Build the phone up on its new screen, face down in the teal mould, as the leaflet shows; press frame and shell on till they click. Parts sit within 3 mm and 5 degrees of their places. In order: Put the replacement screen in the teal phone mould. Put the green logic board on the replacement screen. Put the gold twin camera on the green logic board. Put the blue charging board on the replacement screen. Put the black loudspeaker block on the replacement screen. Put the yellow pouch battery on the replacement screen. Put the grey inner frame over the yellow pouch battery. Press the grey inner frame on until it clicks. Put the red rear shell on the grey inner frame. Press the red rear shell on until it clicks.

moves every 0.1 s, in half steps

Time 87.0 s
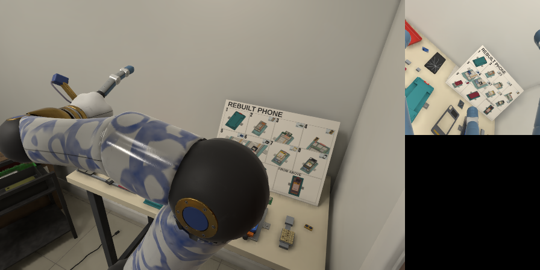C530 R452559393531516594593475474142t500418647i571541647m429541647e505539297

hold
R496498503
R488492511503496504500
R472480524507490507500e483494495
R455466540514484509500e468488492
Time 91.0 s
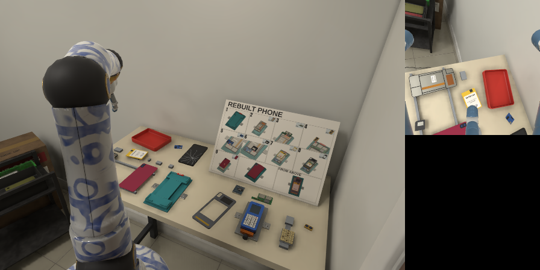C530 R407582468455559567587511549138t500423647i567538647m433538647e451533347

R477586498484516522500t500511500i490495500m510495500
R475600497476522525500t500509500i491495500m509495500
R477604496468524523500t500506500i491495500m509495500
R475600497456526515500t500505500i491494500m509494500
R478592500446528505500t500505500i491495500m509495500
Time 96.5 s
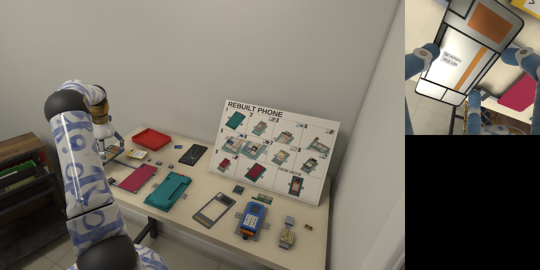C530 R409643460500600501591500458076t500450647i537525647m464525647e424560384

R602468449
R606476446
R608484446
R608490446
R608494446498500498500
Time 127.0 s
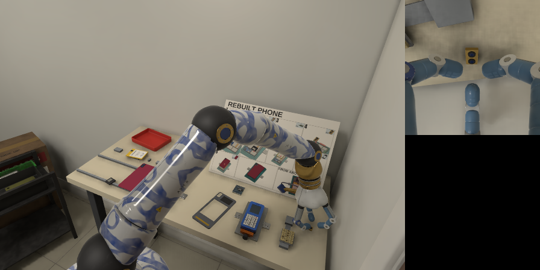C530 R589657387523596482591486539025t500479633i518510633m483510633e507562369

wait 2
R502502498
R503506495
R501510496
R500512498
R500512500
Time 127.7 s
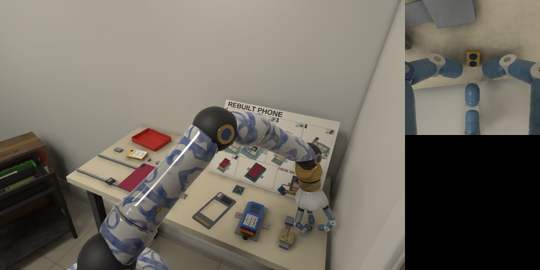C530 R589659387523596482591485539025t500479633i518510633m483510633e507563369

R500510500
R500510500
R500510500
R500510500
R500500500
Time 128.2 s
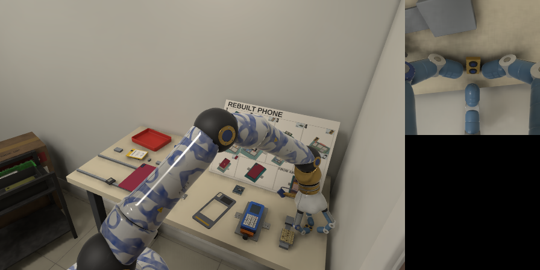C530 R589661387523596482591485539024t500480632i517510632m483510633e508564370

hold
hold
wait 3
R502498500498502498500t500501501i499499501m502499500
R502496500t500505500i496497500m505498500
Rt500505500
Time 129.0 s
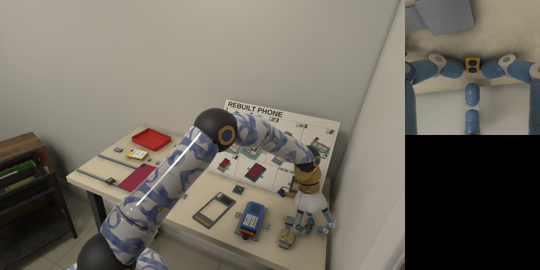C530 R590661387523595481591485539022t500481633i516510633m484509633e508564370

Rt500505500i495497500m504498500
Rt500500499i498499499m502499499
Rt500502498i496497497m504497497
hold
Rt500504498i496496497m503498498
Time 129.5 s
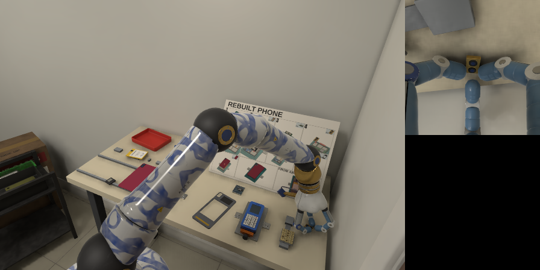C530 R590660387524595481591485539013t500484632i513509632m490506631e508564370

Rm502499499
hold
hold
R498484500i498495498
R493466504
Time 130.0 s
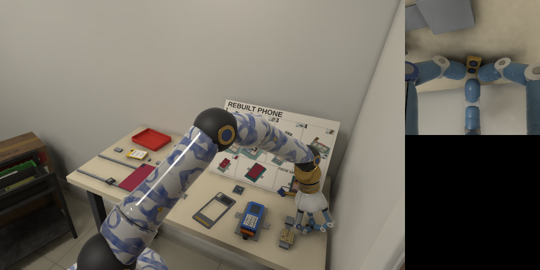C530 R589659387523595481591485539011t500484633i512509632m492505630e507564370

R476444511502502500500
R455428521504506501500
R431426532507512503500
R412436542509520502500
R403450546511526504500
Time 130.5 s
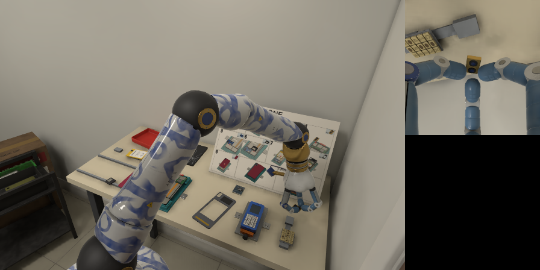C530 R576643393522596484594484531011t500484633i512509632m492505630e495552368

R399460547511530506500
R398470549510532508500
R396476551508534511500
R398482551508534511500i498494498
R396486549508536511500
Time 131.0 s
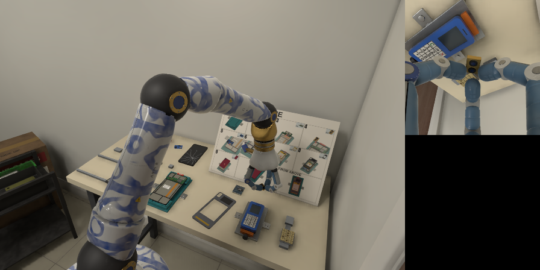C530 R549635406512599488599488502012t500484633i512509632m492505630e482545367

R396490549504538509500
R396494551502538510500
R396498551500538510500
R396500549498538511500
R398504549496538509500
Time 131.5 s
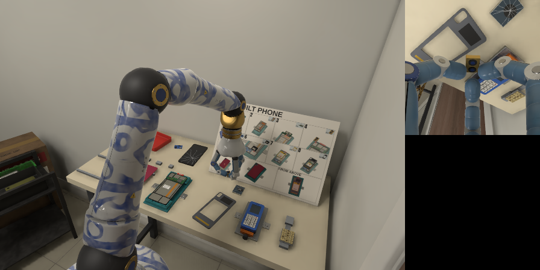C530 R522634419501599488595495469012t500484633i513508633m492505630e472543368

R398508551493536507500
R396512551493534505500
R396516551491534506500
R396522551491532504500
R400528550490530502500
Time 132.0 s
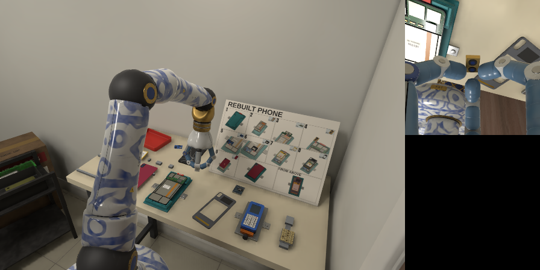C530 R495637432492598482581496441012t500484633i513508633m492505630e464546376

R400536548489528498500
R405544547489524498500
R424552538491516498500
R444556525496510499500
R468546513
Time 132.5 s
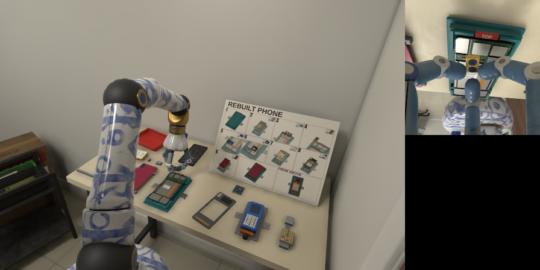C530 R473649442490596475569489428012t500484633i513508633m492505630e456555387

R487532505
R498514502
R500504500
hold
hold
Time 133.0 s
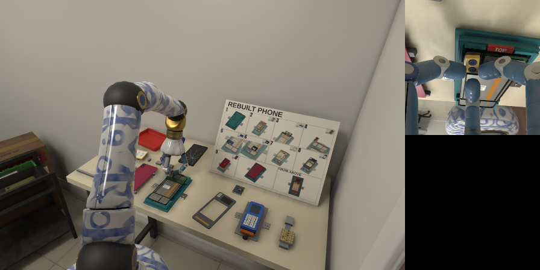C530 R471654443489596475569489428012t500484633i513508633m492505630e455557389

R502500500500502500500
R500502498500512500500
R495504497500518500500
R495508497500514500500
R498510498500506500500
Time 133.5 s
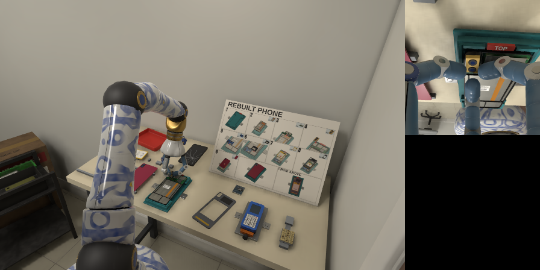C530 R470655442487596476562489422012t500484633i513508633m492505630e455556389

R500510500
R500508500
R500498500
hold
hold
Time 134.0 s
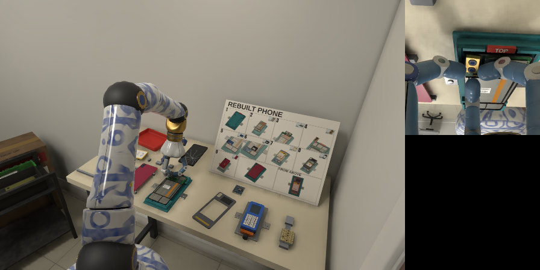C530 R470655442487596476561489422012t500483633i513508633m492505630e455557389

hold
hold
hold
Rt500503499i498497498
Rt500501500i500499500
Rt500499500i501500500m499500500
